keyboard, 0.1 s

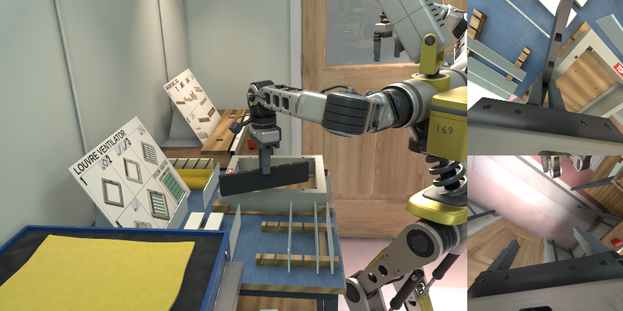R 564 263 1634, 0 100 0, -82 0 -58, 110. L 58 456 1075, -1 100 0, -28 0 96, 13. Base. Camera 609, -2 36 93, 100 6 0

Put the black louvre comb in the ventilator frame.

L> d4 r1 w9 e4 x13
